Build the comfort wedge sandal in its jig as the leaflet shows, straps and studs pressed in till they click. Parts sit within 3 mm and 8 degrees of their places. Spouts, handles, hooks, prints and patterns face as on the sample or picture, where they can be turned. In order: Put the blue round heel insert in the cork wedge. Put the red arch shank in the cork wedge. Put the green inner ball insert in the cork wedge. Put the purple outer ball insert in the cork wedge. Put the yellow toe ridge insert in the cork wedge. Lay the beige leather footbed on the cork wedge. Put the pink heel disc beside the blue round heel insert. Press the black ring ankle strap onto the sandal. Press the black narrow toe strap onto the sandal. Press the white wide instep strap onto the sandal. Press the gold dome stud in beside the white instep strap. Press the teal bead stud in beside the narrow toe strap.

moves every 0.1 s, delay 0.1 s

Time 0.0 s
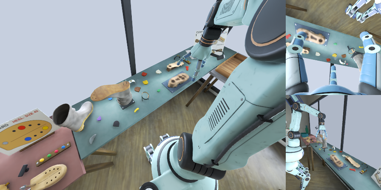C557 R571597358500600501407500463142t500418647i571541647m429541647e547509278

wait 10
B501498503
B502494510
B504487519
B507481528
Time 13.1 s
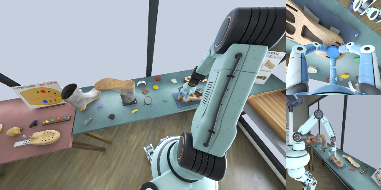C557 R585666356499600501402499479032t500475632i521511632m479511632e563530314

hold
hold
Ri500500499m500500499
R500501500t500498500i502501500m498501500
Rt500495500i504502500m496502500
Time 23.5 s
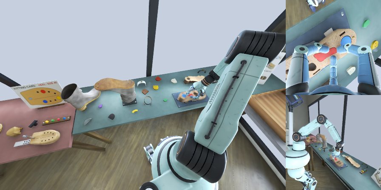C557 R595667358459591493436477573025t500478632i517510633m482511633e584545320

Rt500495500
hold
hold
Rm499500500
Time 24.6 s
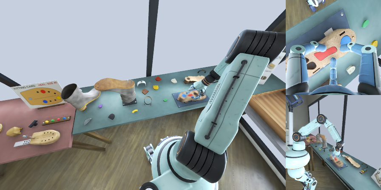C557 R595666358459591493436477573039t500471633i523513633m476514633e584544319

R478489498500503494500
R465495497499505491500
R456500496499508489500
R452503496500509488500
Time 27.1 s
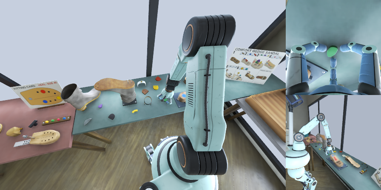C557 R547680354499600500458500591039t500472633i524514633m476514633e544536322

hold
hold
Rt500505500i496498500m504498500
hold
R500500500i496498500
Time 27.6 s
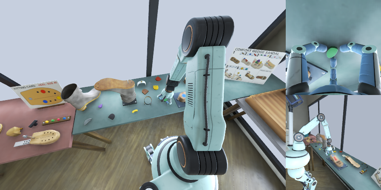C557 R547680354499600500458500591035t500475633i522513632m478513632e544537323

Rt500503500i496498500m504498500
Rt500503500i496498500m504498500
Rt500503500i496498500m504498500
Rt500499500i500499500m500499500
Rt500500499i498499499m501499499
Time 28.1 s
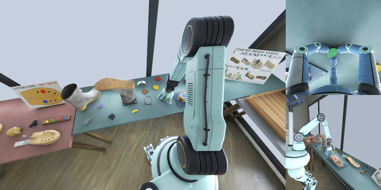C557 R547680354499600500458500591026t500479633i518511633m482511632e544537323

hold
Rt500502499i497498499m502499499
hold
hold
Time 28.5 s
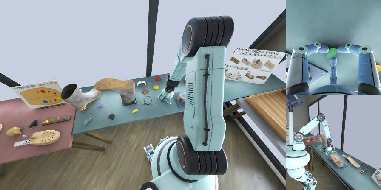C557 R547680354499600500458500591026t500478632i517510633m482510632e544537323

hold
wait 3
R500494500
R503486500
R513477500500502500500
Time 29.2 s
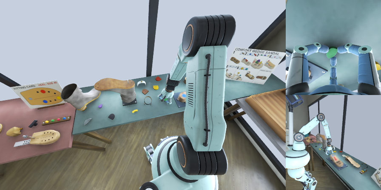C557 R547679354499600500458500591026t500478632i517510633m482510632e544536322

R525470502500505500500
R537466503500508500500
R546467504500510500500
R552473505500510500500
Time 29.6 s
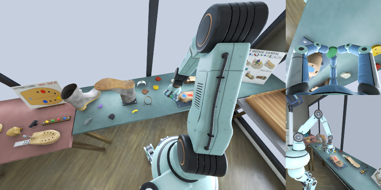C557 R560665355499600500466499594026t500478632i517510633m482510632e549528314

R555481506500508499500
R558492506500507499500
R559501505500507499500
R559508505500506499500
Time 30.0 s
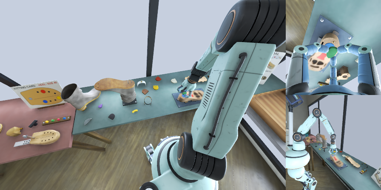C557 R585659357499600501478499598026t500478632i517510633m482510632e560526310

R556512506500505499500
R551514505500505500500
R544514504500504500500i499498498m501498499
R534516503501503499500
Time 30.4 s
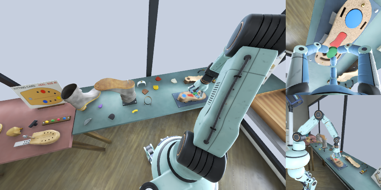C557 R608664359498600501486499599026t500478632i517510633m482510632e574533314

R523516503501502499500
R512513502
R504510500500501499500
R501505500
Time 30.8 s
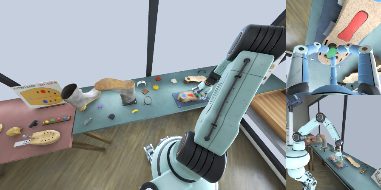C557 R617670360499600501489499599026t500478632i517510632m482510632e581540317

hold
hold
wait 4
R500503500501500499500
R500506499502499498500
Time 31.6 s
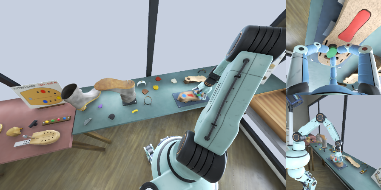C557 R617671360500600501489499599026t500478632i517510632m482510632e581541318

R499507499501499498500
R500506500
R500504500
hold
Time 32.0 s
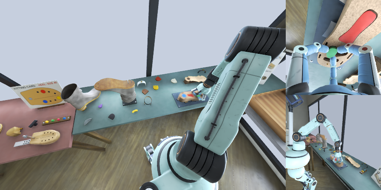C557 R617674360502600503488498599026t500478632i517510632m482510632e582542318

hold
Rt500501500i500499500m501499500
Rt500501500i500499500m501500500
Rt500498500i502501500m498501500
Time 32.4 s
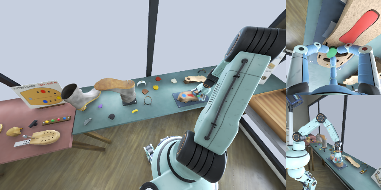C557 R617674360502600503488498599026t500478632i517510632m482510632e582542318

Rt500495500i503502500m496502500
Rt500493500i506504500m494503500
Rt500493501i506504500
R500500500t500495501i506503500
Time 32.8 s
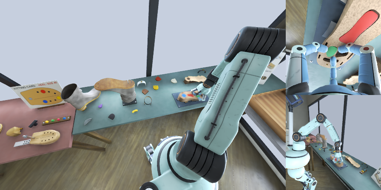C557 R617674360502600503488498599035t500473632i521512632m478513632e582542318

Rt500496501i504502501m499501500
Rt500497501i499499500m502499499
Rt500502500i493496498m506497497
Rt500506498i489494495m511494494
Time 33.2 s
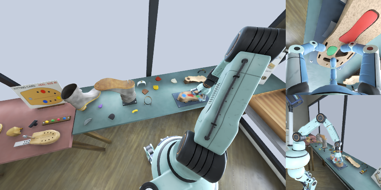C557 R617673360502600503488498599041t500470632i524514632m476513632e582542318

Rt500507497i489494494m510494494
Rt500500501i506503503m495503503
Ri509505505
hold
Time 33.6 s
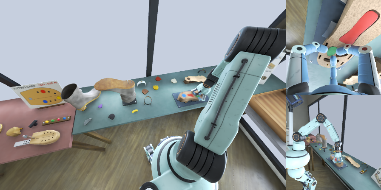C557 R617674360502600503488498599029t500474631i518510630m482510630e582542318

hold
Rt500498501
Ri502501501m499501500
hold
R500500500i502502501
R500499500i503502501
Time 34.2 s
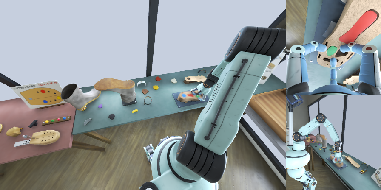C557 R617673360502600503488498599039t500472633i523513632m476514633e582542318

R500498500
Ri501500500
Rt500501500i499499500
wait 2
R500501500
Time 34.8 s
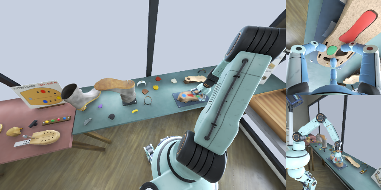C557 R617673360502600503488498599040t500472633i525514633m476514633e581541318

R500502500
R500502500
hold
Rt500500499
hold
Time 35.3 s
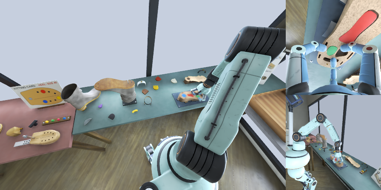C557 R617673360502600503488498599040t500472633i524514633m476514633e582542318

Rt500505500i496498500m504498500
Rm504497500
Ri496498500m504497500
Rt500503500i496498500m504497500
Rt500503500i496497500m504498500
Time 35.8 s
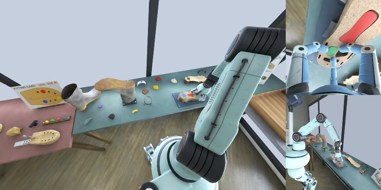C557 R617673360502600503488498599032t500477633i521512632m479512633e582542318

Ri496497500m504498500
Rt500503500i496497500m504498500
Rt500503500i496498500m504498500
Rt500504500i496498500m504498500
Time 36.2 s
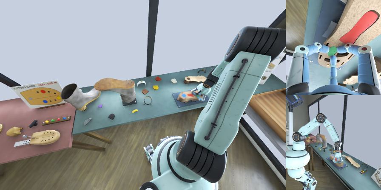C557 R617673360502600503488498599023t500480633i516509632m484509633e582542318

Rt500504500i496498500m504498500
Rt500504500i496498500m504497500
Rt500504500i496498500m504497500
Rt500504500i496498500m504497500
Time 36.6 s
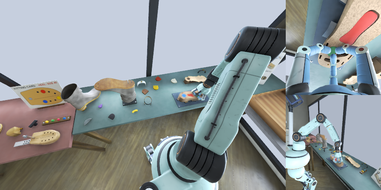C557 R617673360502600503488498599011t500485633i511506633m489506633e582542318

Rt500504500i496497500m505498500
Rt500504500i496497500m505498500
Rt500505500i496497500m505498500
Rt500505500i496498500
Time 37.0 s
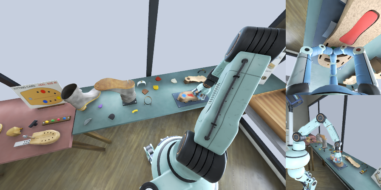C557 R617674360502600503488498599002t500490633i508504633m493504633e582542318

Rt500505500
Rt500502498i496498497m504498497
Rt500503497i494497496m506497496
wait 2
R500497500
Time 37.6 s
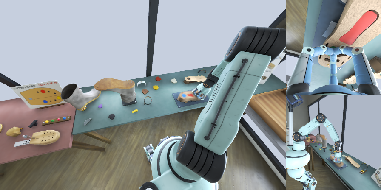C557 R617673360502600503488498599000t500492633i507503634m494503634e582542318

R500494500
R500492500
R500492500
R500495500
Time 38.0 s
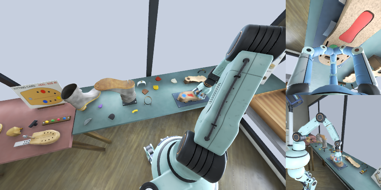C557 R617670360502600503488498599000t500492633i507503634m494503634e581540317

hold
hold
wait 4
R500500500500500497500
R500501500501500495500
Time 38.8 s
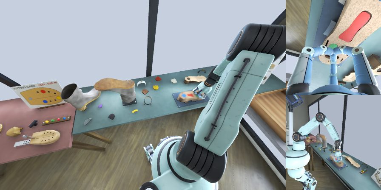C557 R617670360502600503488498599000t500492633i507503634m494503634e581540317

R500501500501500494500
R500501500500501493500
R501501501500501492500
R500501501501500492500
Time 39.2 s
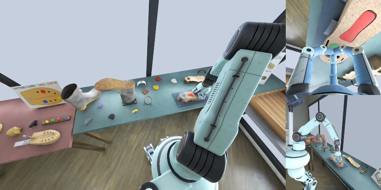C557 R617670360512599503489498599000t500492633i507503634m494503634e578539317

R500501500501500492500
R500501500501500492500
R500501500500500493500
R500501500500501493500
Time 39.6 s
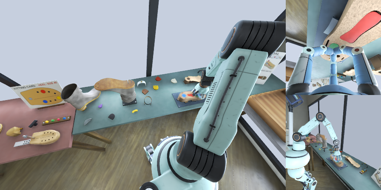C557 R618671360524597505489498599000t500492633i507503634m494503634e575538318

R500501500500501492500
R500501501501500492500
R501501501501500493500i495498496
R500501500501500493500
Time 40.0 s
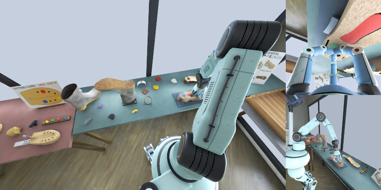C557 R618671361534594505489499599000t500492633i507503634m494503634e572538319

R500503500501500495500
R500504501500500497500i495498497
Ri495498497
R500502500
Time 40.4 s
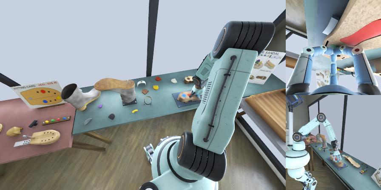C557 R618672361540591505489499599000t500492633i506503633m494503634e570539321

Rt500502498
Ri496498497m505497496
hold
R501502500m504497497
Ri497498498
Rt500500499i500500498m501499497
Rt500496500i505503499m496502499
Rt500493500i508505500m492504499
Ri509505501m493504500
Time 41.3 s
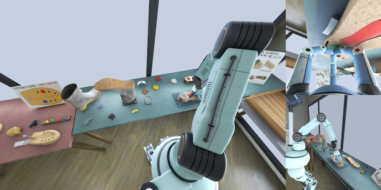C557 R618672361540592506489499599001t500490632i506503632m493503633e570539321

Ri509505503
Rt500499500i509505504m499501500
Ri509504505
Ri509504505
Ri509504505
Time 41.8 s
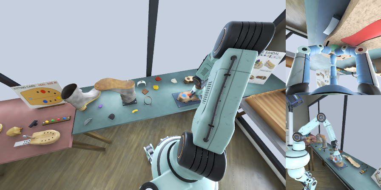C557 R618672361540592506489499599012t500485632i509506630m486507632e570539321

Rt500501500i510504506
R499501501t500494500i516508505m495504500
R496496500t500489501i522512505m491506500
R490490498i524512504
R477484491500501500500t500495500i520509502
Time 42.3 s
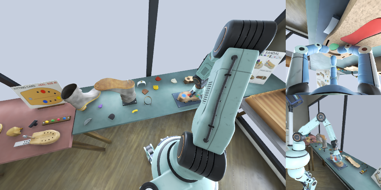C557 R617670360540592506489499599029t500477633i519513633m481511632e570538320

R464480484500502502500i515506501
R453479478500502503500i509502500
R447481475500501503500i503500500
R444485475499499503500i495497500
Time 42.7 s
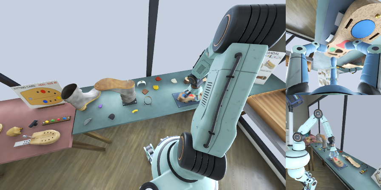C557 R601662353537593506491497600045t500474633i535519634m478513633e561529313

R443489477497496503500i489495499
R442492480496493503500i489495499
R441495481496491503500
R441497482495490503500i496498499
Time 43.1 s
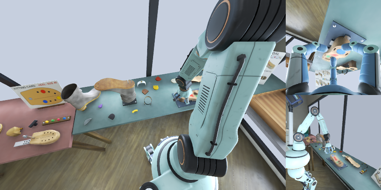C557 R575657344534594505484500599038t500474633i526515634m478513633e548521304

R440498484495489504500
R440499485495487504500
R440500485495486504500
R440501485495486503500
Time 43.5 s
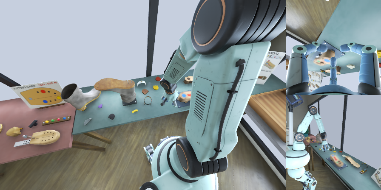C557 R546656336529596505464506593036t500474633i523513633m478513633e535517297

R440501485495486503500
R440501486495486504500
R440501486495485504500
R440500486495485504500
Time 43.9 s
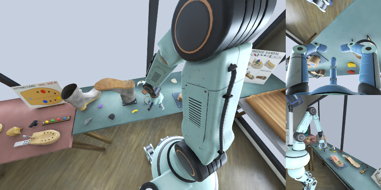C557 R523656331525597504447510584036t500474633i523513633m478513633e528518295

R440500486495486504500
R440501486496486504500
R439501486496485504500
R440501486496485504500
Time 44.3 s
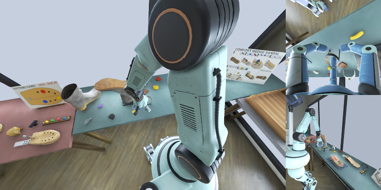C557 R497657324520598503430512571036t500474633i523513633m478513633e518520292

R439501486496486504500
R439501486496486503500
R439501486497485504500
R439501486497485504500
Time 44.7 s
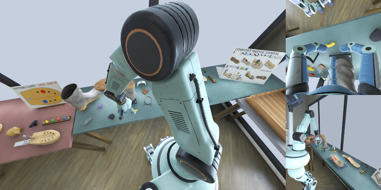C557 R468657317515599502415512551036t500474633i523513633m478513633e503525290

R440501487497485504500
R440502490497485504500
R440503494498484504500
R440504500498484504500
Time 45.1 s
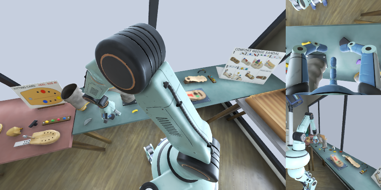C557 R445657313511599502406510532036t500474633i523513633m478513633e494531289

R442506507498484504500
R448510521498484505500
R456513533498485505500
R468515541499487504500
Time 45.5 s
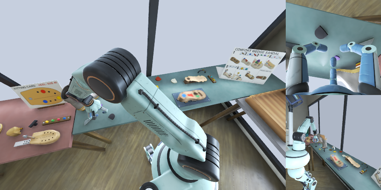C557 R421660319505600501400505508036t500474633i523513633m478513633e482543291

R478515543500489504500
R485513538500492503500
R490511530500494502500
R493510519500496502500
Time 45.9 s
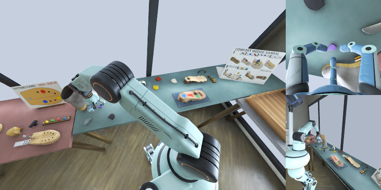C557 R412666335502600500400502493036t500474633i523513633m478513633e477558299

R497508510
R499505504
hold
hold
